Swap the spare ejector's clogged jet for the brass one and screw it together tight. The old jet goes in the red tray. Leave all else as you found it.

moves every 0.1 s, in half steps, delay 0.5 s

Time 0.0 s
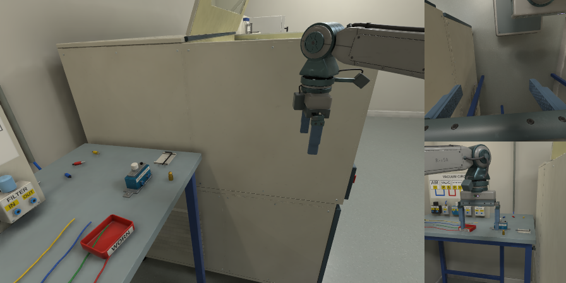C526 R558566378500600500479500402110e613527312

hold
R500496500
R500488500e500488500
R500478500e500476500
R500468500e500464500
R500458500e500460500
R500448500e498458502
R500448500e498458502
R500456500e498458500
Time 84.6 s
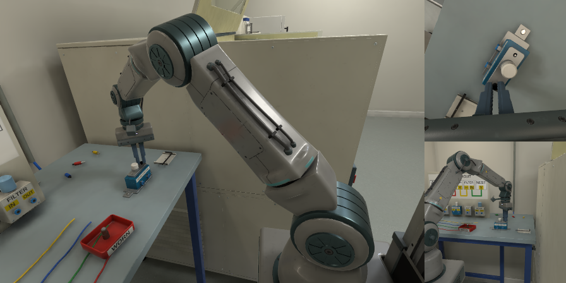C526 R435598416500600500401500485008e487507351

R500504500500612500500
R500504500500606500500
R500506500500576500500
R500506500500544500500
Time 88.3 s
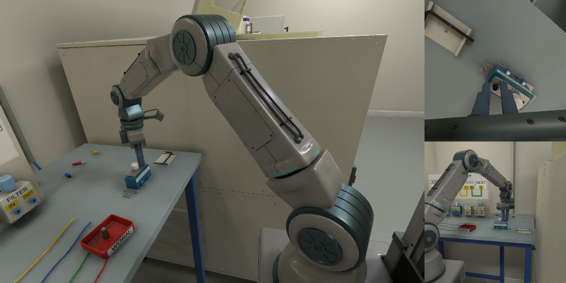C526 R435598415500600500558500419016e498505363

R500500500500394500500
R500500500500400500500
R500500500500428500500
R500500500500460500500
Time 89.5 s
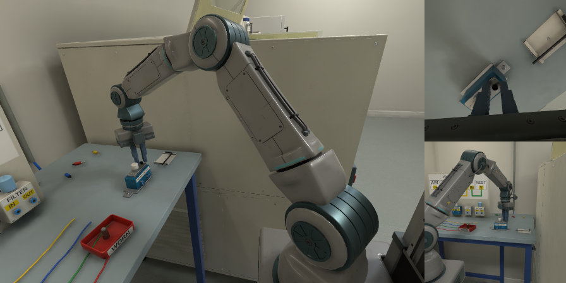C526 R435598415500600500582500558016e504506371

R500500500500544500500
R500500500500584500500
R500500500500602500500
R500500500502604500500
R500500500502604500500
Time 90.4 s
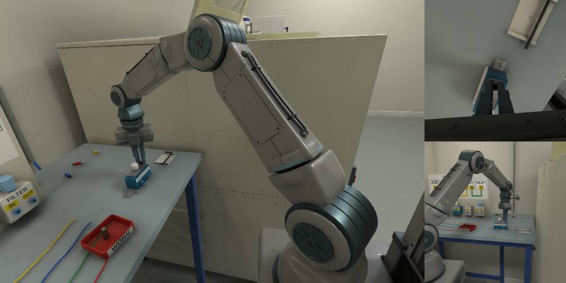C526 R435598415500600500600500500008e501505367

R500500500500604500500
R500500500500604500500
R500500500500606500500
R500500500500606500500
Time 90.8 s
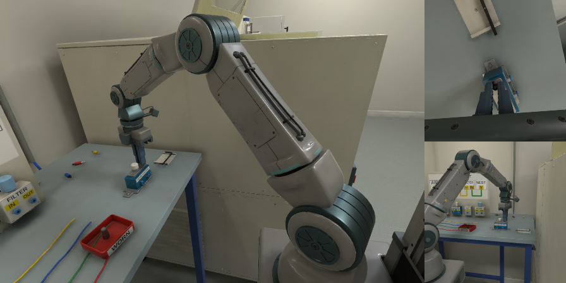C526 R435598415500600500570500429008e497505363

R500500500500606500500
R500500500500604500500
R500500500500604500500
R500500500500606500500
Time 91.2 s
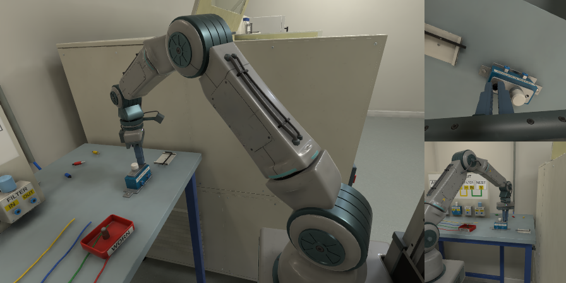C526 R435598415500600500499500400008e494505358

R500498500500606500500e477508474
R500498500500606500500
R500498500502604500500
R500498500502604500500
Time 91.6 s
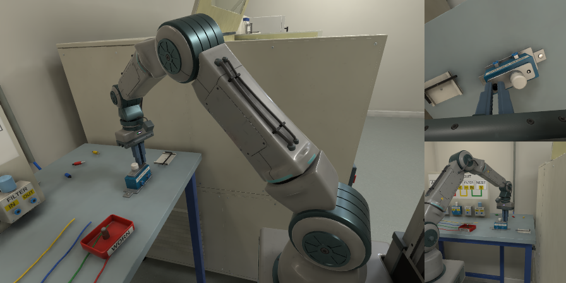C526 R435598415500600500428500430008e490506354

R500498500500606500500
R500498500500606500500
R500498500500606500500
R500498500500606500500
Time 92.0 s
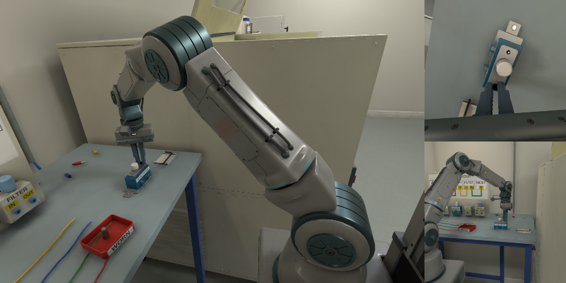C526 R435598415500600500400500503008e485508349

R500498500500600500500
R500500500500572500500
R500500500500540500500
R500500500500518500500
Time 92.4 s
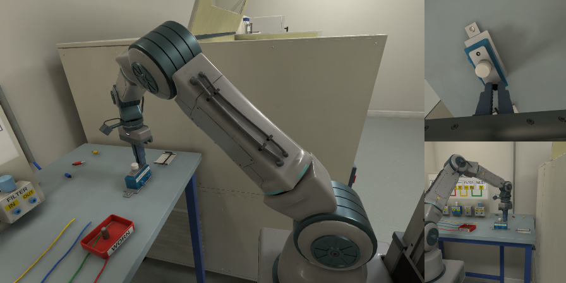C526 R435598415500600500431500573008e481511345

hold
hold
R500500500500500500510
R500500500500500500508
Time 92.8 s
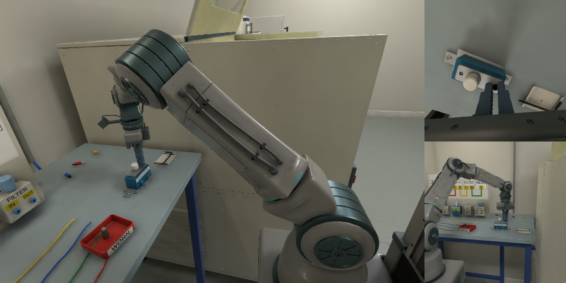C526 R435598415500600500487500599008e478513343

R500500500500492500500
R500500500500456500500
R502500500500416500500
R502500500500398500500
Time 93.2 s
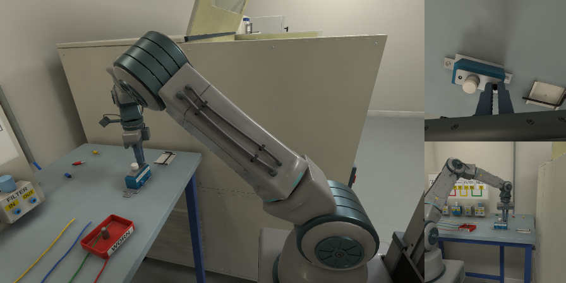C526 R435598415500600500492500600012e477513342

R500500500500394500500
R500500500500394500500
R500498500500394500500e517488514
R500498500500396500500
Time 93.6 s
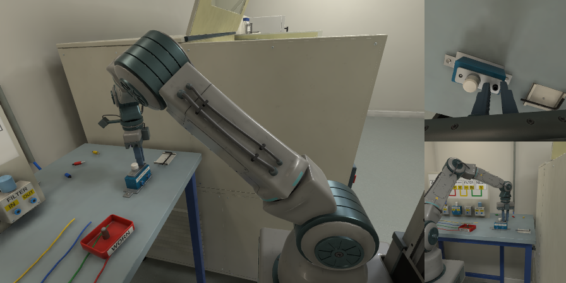C526 R435598415500600500470500595016e479512344

R500500500500396500500
R502500500500394500500
R500500500500394500500
R500500500500394500500
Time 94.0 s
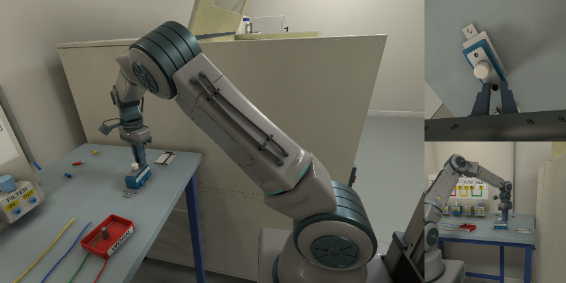C526 R435598415500600500411500546016e484509348

R500500500500394500500
R500500500500396500500
R500500500500396500500
R500498500500394500500
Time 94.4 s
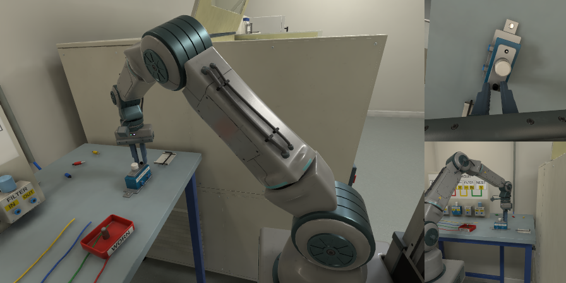C526 R435598415500600500405500469016e488507352

R500498500500394500500
R500500500500394500500
R500500500500396498500
R500500500500396498500
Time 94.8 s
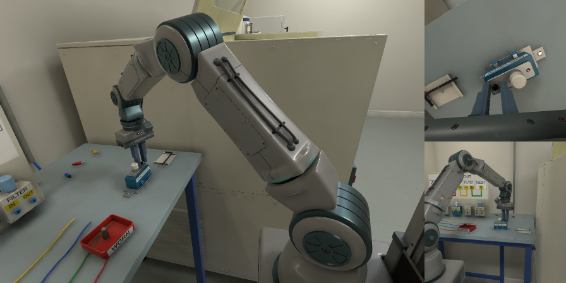C526 R435599415500600500455500411016e492505357

R500500500500394500500
R502500500500394500500
R502500500500396500500
R500500500500396500500
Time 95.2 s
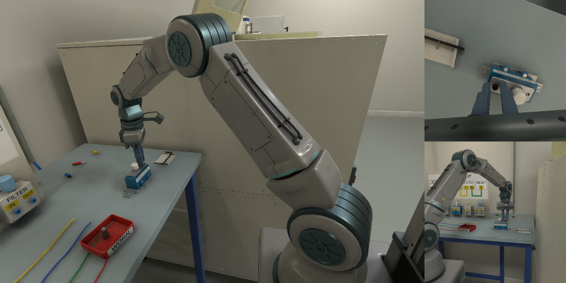C526 R435598415500600500532500405016e496505361

R500500500500394500500
R500500500500394500500
R500500498498400500500
R500500500498428500500
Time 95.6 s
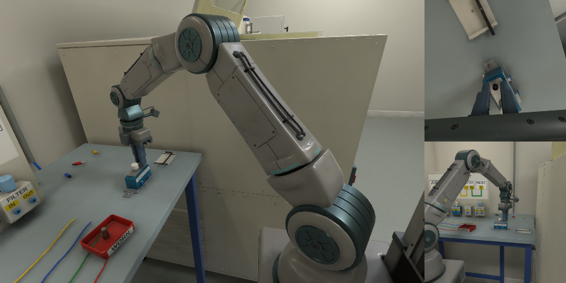C526 R435598415500600500590500456016e500505366

R500500500500458500500
R500500500500482500500
hold
hold
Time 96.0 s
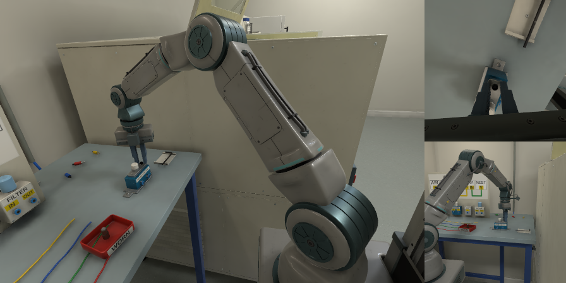C526 R435598415500600500595500533016e504506371

R500500500500500500484
hold
hold
hold
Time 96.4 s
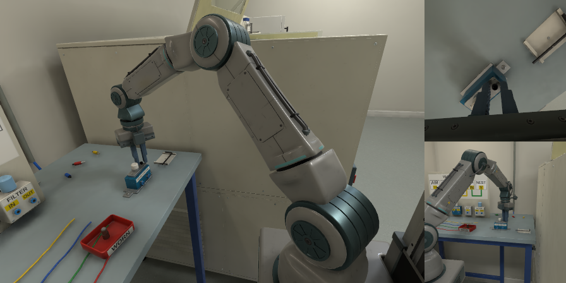C526 R435598415500600500582500558016e505506372

R500500500500508500500
R500500500500544500500
R500500500502584500500e482494474
R500500500502602500500
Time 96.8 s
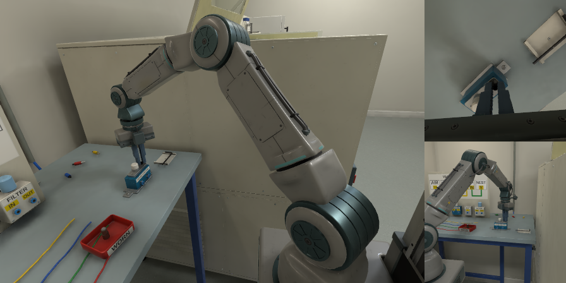C526 R435598415500600500582500558008e505506372

R500500500500604500500
R500500500500606500500
R500500500500606500500
R500500500500606500500
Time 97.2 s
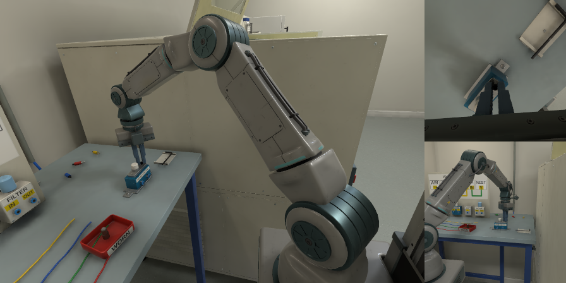C526 R435598415500600500596500529008e503506370

R500500500500604500500
R500500500500604500500
R500500500500606500500
R500500500500606500500
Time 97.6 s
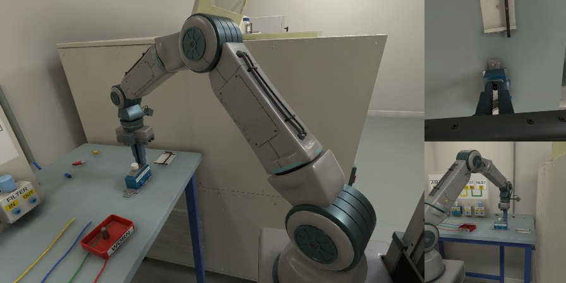C526 R435598415500600500588500452008e499505365

R500500500500606500500
R500500500500604500500
R500500500500604500500
R500500500500606500500
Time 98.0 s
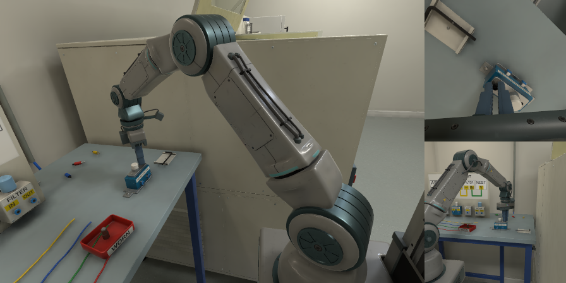C526 R435598415500600500528500404008e496505361

R500500500500606500500
R500500500500606500500
R500500500500604500500e477508474
R500500500500604500500
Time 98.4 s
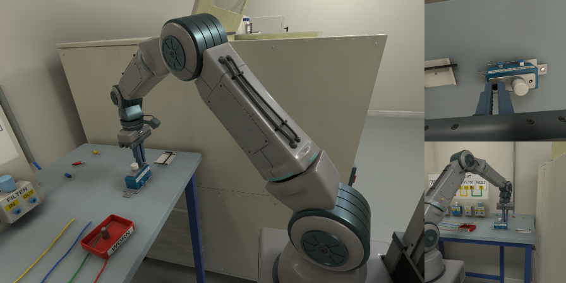C526 R435598415500600500452500412008e492506356

R500500500500606500500
R500500500500606500500
R500500500500606500500
R500498500500606500500
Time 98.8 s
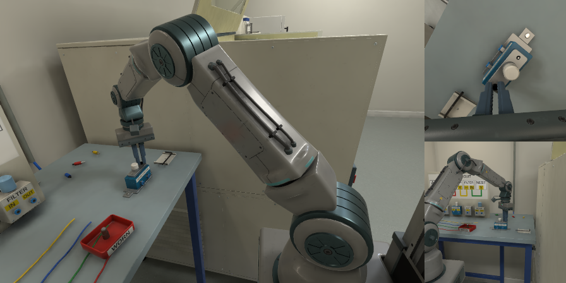C526 R435598415500600500404500473008e487507352

R500498500500604500500
R500498500500604500500
R500498500500600500500
R500500500500574500500
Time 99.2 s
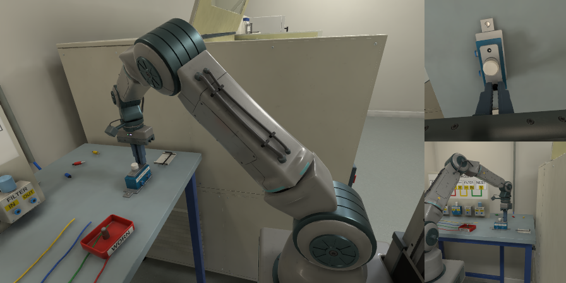C526 R435599415500600500413500550008e483509347

R500500500500542500500
R500500500500518500500
hold
hold
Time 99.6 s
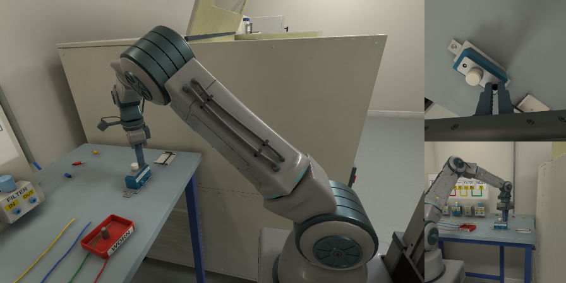C526 R435599415500600500472500596008e479512343

R500500500500500500510
R500500500500500500508
hold
hold
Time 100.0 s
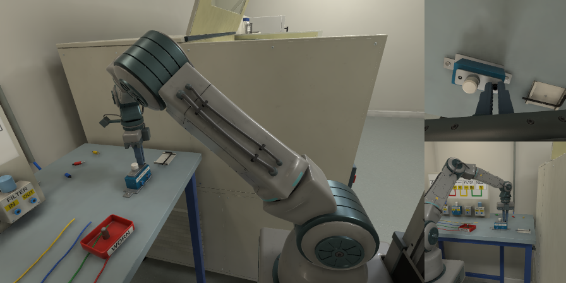C526 R435599415500600500492500600008e477513342

R500500500500492500500
R500500500500456500500
R500500500500416500500
R502500500500398500500
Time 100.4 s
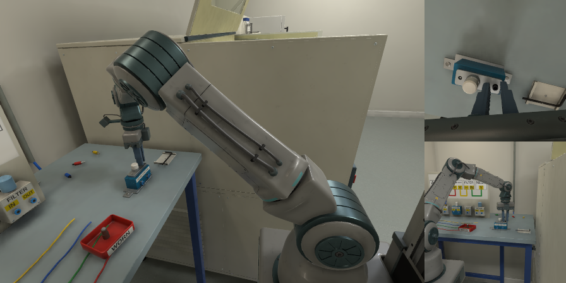C526 R435599415500600500492500600016e477513342

R500500500500394500500
R500500500500394500500e517488514
R500498500502394500500
R500500498500396500500
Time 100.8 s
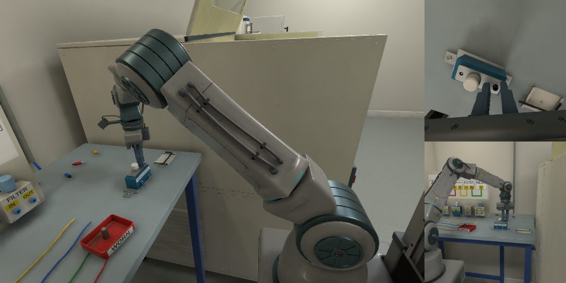C526 R435599415500600500461500592016e479512344

R500500500500396500500
R500498502500394500500
R502500500500394500500
R500500500500394500500
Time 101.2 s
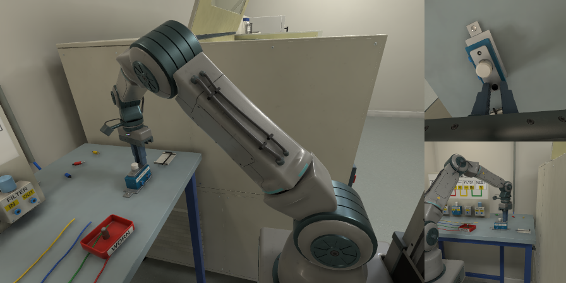C526 R435599415500600500407500536016e483509348

R500500500500394500500
R500498500500396500500
R500500500500396498500
R500500500500394500500
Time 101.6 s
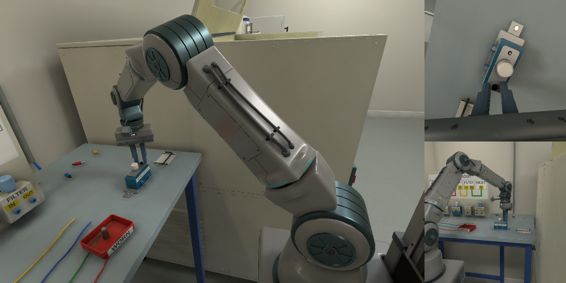C526 R435599415500600500408500460016e488507352

R500500500500394500500
R502498500500396500500
R500500500500396500500
R500500500500394500500
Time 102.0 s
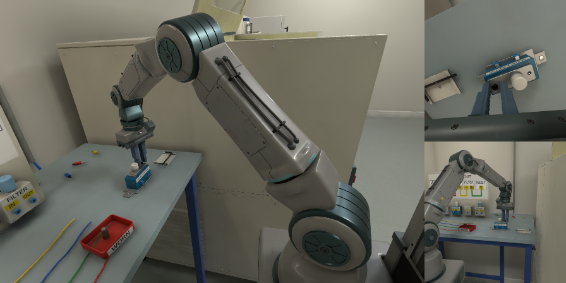C526 R435599415500600500464500407016e492505357

R500500500500394500500
R500500500500394500500
R500500500500394500500
R500500500500396500500
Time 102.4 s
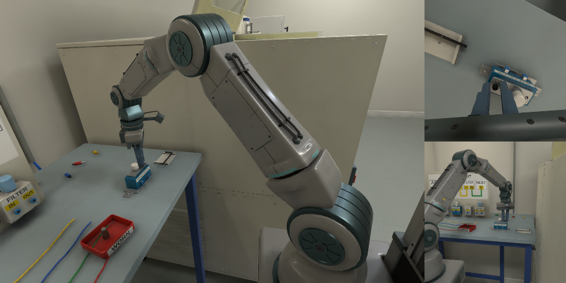C526 R435599415500600500541500409016e496505362

R500500500500396500500
R500500500500394500500
R500500500500400500500
R500500498500428500500
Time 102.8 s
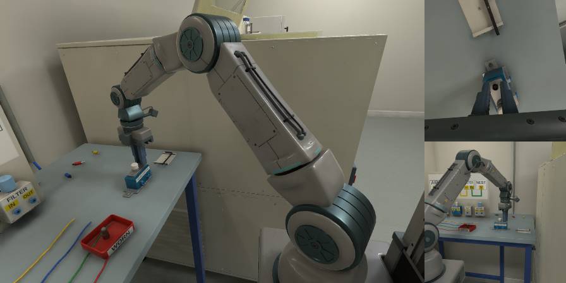C526 R435599415500600500594500466016e500505366

R500500498500458500500
R500500500500482500500
hold
hold
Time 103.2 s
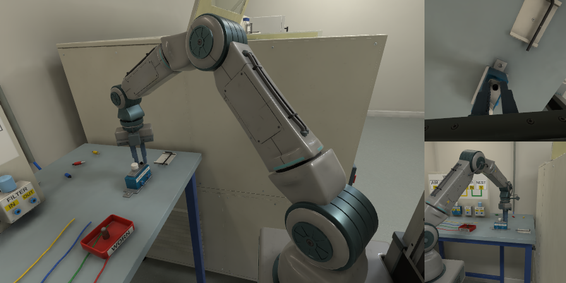C526 R435598415500600500591500541016e504506371

R500500500500500500484
hold
hold
hold
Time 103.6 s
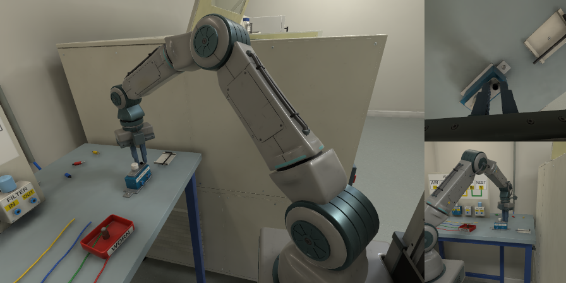C526 R435598415500600500582500558016e505506372

R500500500500508500500
R500500500500544500500e487498485
R500500500500584500500
R500500500500602500500
R500500500500606500500
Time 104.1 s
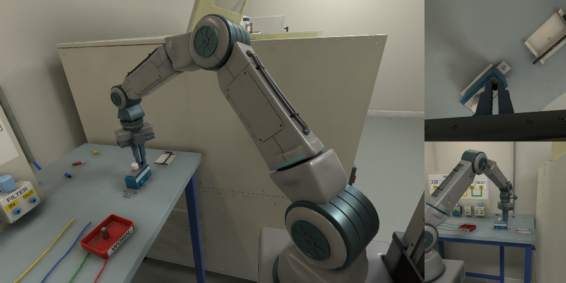C526 R435598415500600500582500558008e505506372

R500500500500606500500
R500500500500604500500
R500500500500604500500
R500500500500606500500
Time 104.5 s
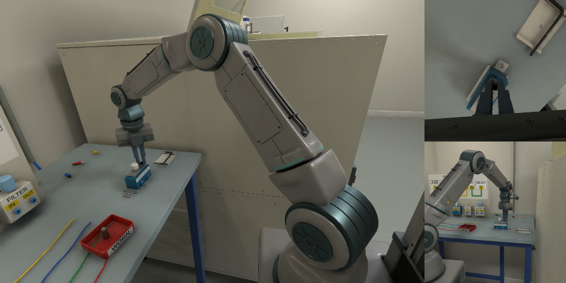C526 R435599415500600500598500519008e502506368

R500500500500606500500
R500500500500606500500
R500500500500606500500
R500500500500604500500
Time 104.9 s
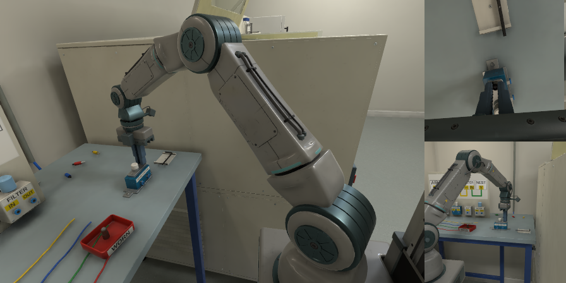C526 R435599415500600500583500444008e498505364

R500500500500604500500
R500500500500606500500
R500500500500606500500
R500500500500606500500
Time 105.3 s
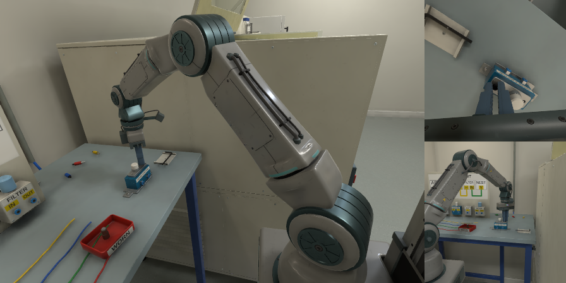C526 R435599415500600500518500402008e495505360

R500500500500606500500
R500500500500604500500
R500500500500604500500e474510475
R500500500500606500500
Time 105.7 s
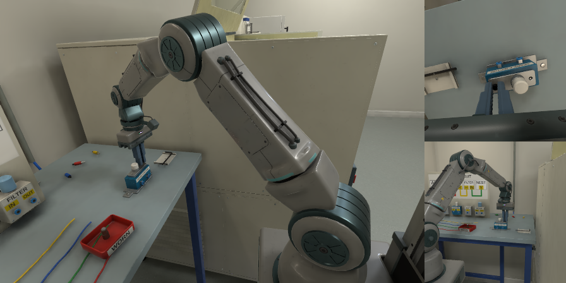C526 R435599415500600500443500418008e491506355

R500500500500606500500
R500498500500604500500
R500498500500604500500
R500498500500606500500
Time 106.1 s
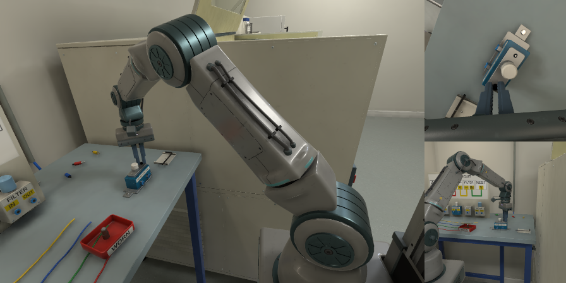C526 R435599415500600500402500482008e486508351

R500498500500606500500
R500498500500600500500
R500500500500572500500
R500500500500542500500
